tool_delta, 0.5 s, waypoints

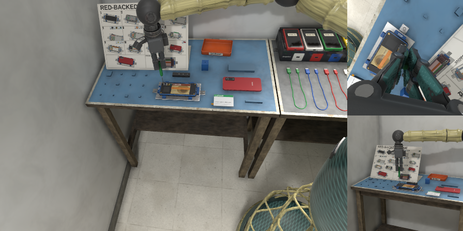R -118 627 727, 1 100 0, -19 0 98, 6. Base. Camera 1585, -8 81 59, 100 9 0

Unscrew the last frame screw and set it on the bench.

R501501508500500381494 B500500500
